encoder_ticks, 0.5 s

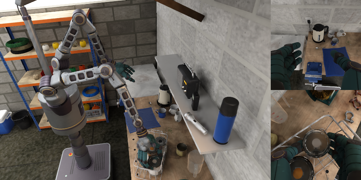R joints -1 72 -45 86 -11 3 152, 769 -600 988, 26 -43 -86, -86 -52 0, 98, tips 0 -62 231, 37 57 234, 0 64 235, -37 56 234. L joints -36 37 -48 138 -12 -35 102, 696 251 1279, 72 4 -69, 4 -100 -1, 126, tips 0 78 232, 37 -75 234, 0 -76 234, -37 -76 234. Torso joints 404. Camera 623 -1464 2273, 5 82 -56, 99 -11 -7
2032,2867,1538,3021,1918,2077,3777,98,0,-62,231,37,57,234,0,64,235,-37,56,234,1643,2474,1499,3619,1915,1655,3210,126,0,78,232,37,-75,234,0,-76,234,-37,-76,234,404

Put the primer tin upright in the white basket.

2032,2871,1538,3020,1920,2074,3777,101,0,-64,232,37,58,234,0,66,235,-37,57,234,1644,2475,1499,3618,1916,1656,3210,126,0,79,232,37,-76,234,0,-76,235,-37,-76,234,404
